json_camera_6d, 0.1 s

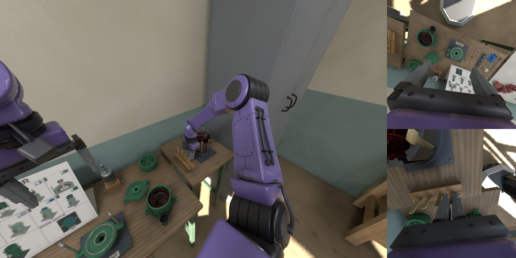R -18 160 758, -4 83 56, 62 46 -63, 11. L -279 111 279, 0 81 58, -63 45 -63, 94. Base. Camera 670, 0 -81 -58
{"right": {"position": [-0.018, 0.160, 0.758], "rotation": [0.781, -0.324, 0.535, 0.624, 0.457, -0.634], "gripper": 0.011}, "left": {"position": [-0.279, 0.111, 0.279], "rotation": [0.778, 0.367, -0.509, -0.628, 0.455, -0.632], "gripper": 0.094}, "base": [0.000, 0.000, 0.000]}

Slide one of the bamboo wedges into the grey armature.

{"right": {"position": [-0.017, 0.149, 0.750], "rotation": [0.781, -0.325, 0.534, 0.624, 0.459, -0.633], "gripper": 0.000}, "left": {"position": [-0.279, 0.111, 0.279], "rotation": [0.778, 0.367, -0.509, -0.628, 0.455, -0.632], "gripper": 0.094}, "base": [0.000, 0.000, 0.000]}
